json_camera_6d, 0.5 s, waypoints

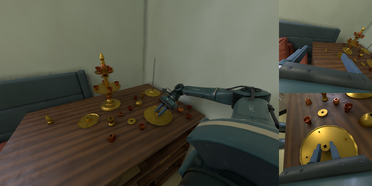R 124 130 621, -67 73 9, -36 -44 82, 28. L -519 65 96, -22 -19 96, 97 -11 20, 110. Base. Head -39 29. Camera 440, 0 -88 -48
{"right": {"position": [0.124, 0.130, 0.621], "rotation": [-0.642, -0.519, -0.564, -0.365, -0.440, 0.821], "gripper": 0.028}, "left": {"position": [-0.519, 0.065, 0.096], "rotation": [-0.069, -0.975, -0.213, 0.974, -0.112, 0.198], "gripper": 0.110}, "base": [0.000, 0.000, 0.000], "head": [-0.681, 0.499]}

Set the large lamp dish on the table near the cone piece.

{"right": {"position": [0.060, 0.097, 0.557], "rotation": [-0.612, -0.494, -0.618, -0.450, -0.426, 0.785], "gripper": 0.000}, "left": {"position": [-0.520, 0.066, 0.095], "rotation": [-0.069, -0.974, -0.214, 0.974, -0.113, 0.198], "gripper": 0.110}, "base": [0.000, 0.000, 0.000], "head": [-0.684, 0.499]}
